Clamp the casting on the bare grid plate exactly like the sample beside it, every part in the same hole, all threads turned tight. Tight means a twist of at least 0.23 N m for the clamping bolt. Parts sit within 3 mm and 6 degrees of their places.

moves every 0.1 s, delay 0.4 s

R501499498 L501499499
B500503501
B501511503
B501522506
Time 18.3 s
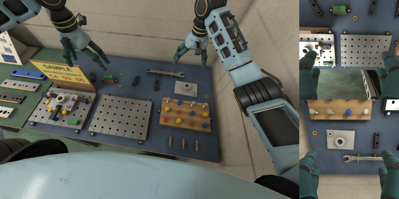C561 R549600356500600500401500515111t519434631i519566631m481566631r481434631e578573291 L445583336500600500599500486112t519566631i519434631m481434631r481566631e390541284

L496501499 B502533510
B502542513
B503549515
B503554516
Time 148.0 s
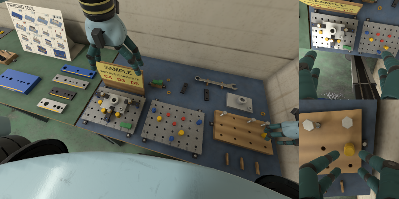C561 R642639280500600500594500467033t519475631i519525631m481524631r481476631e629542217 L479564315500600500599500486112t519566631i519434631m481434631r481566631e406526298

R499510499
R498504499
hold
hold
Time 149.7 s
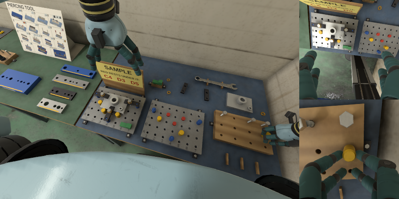C561 R642646279500600500594500467018t519483631i519518632m481508628r481491628e630545219 L479564315500600500599500486112t519566631i519434631m481434631r481566631e406526298

R498479500i500476489
R490471500500501500500m500491495r500509495
R479468501500502500500t500514495i500476490m500491496
R461474501500503500500
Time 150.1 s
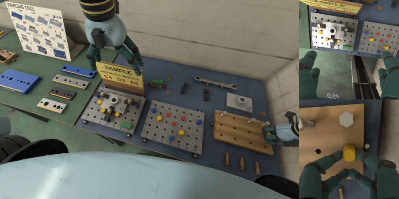C561 R642645279500600500594500467017t519484631i519518631m481505627r481494627e630545219 L479564315500600500599500486112t519566631i519434631m481434631r481566631e406526298

R446483503500504500500e499498494
R437492504500505500500i500477490m500492496r500508496e501504499
R433496505500505500500t500514495
R432499504500506500500t500513495i500478490
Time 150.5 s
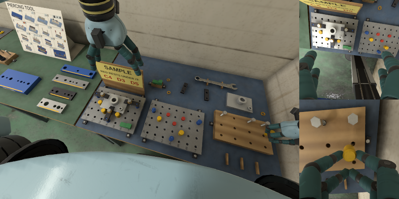C561 R638636279500600500594500466017t519484631i519518631m481506627r481494627e629540216 L479564315500600500599500486112t519566631i519434631m481434631r481566631e406526298

R432499504500506500500m500493496r500507496
R432499504500506500500
R433499504500505500500
R433499504500505501500
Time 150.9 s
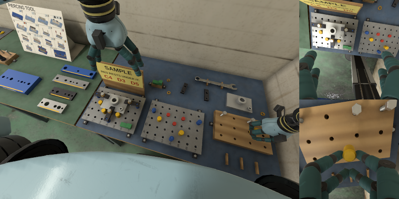C561 R616633281501600500592499460017t519484631i519517632m481506627r481494627e629541215 L479565315500600500599500486112t519566631i519434631m481434631r481566631e406527298

R433499504500505501500
R433499504500506500500
R433500504500506500500
R432499504500505500500
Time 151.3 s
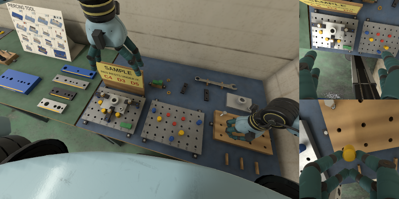C561 R592633283502600500589498454017t519484631i519517631m481506627r481494627e631549222 L479565315500600500599500486112t519566631i519434631m481434631r481566631e406527298

R432499504500505501500
R432499504500505501500
R433500504500505500500
R433500504500505500500
